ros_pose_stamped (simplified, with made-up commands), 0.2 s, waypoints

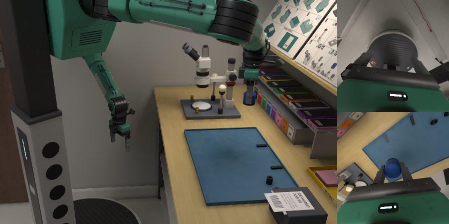R 471 -509 1020, 2 -2 -100, -85 -53 -1, 43. L 269 46 651, 0 0 -100, 0 -100 0, 110. Base. Camera -518 -1132 1494, 62 66 -43, 73 -68 2
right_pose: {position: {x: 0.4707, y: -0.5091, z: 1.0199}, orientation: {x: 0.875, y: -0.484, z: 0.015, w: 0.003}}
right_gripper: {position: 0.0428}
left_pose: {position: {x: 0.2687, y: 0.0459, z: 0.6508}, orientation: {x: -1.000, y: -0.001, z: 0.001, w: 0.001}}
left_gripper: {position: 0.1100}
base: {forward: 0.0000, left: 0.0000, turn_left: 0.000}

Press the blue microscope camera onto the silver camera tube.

right_pose: {position: {x: 0.4912, y: -0.4579, z: 1.0506}, orientation: {x: 0.875, y: -0.484, z: 0.013, w: 0.002}}
right_gripper: {position: 0.0328}
left_pose: {position: {x: 0.2687, y: 0.0459, z: 0.6509}, orientation: {x: -1.000, y: -0.001, z: 0.002, w: 0.000}}
base: {forward: 0.0002, left: -0.0001, turn_left: 0.000}
